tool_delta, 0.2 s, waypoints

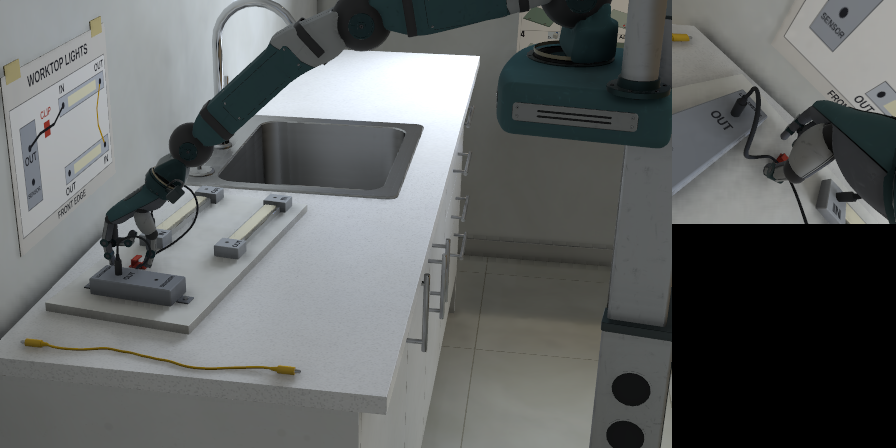R -357 781 1740, 0 100 -6, -99 0 12, 29, tips 15 17 124, 15 77 126, 6 43 74. Base. Camera 818, 0 38 93, 100 0 0

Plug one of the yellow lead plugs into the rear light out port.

R499500483500500500501t500500500i500499499m500500500 B500500500
